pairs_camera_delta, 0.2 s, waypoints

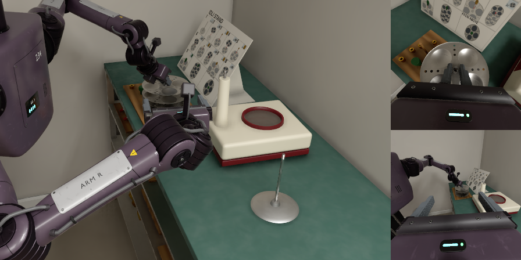R -48 -61 995, -19 -44 88, 98 -8 16, 110. L -110 -180 1647, 37 31 87, 83 32 -46, 18. Base. Camera 837, 4 -85 -52

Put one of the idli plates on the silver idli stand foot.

R: position x=+0 y=+0 z=+0 rotation rx=+0.1 ry=+0.1 rz=-0.1 | L: position x=+0 y=-13 z=-8 rotation rx=+0.4 ry=+0.0 rz=+0.2 grip=-18 | base forward=+0 left=+0 turn_left=+0.0
